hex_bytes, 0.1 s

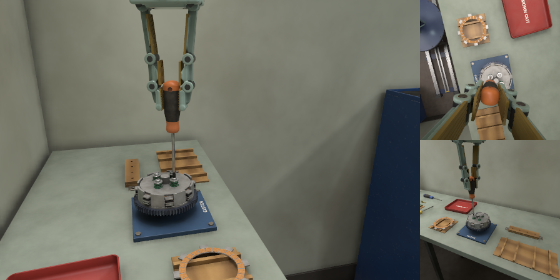R -74 126 632, 0 100 -1, -99 0 10, 31. Base. Camera 395, 0 32 95, 100 0 0

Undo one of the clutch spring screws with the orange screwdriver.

8007FA7FF7F47F4659E0E800800800
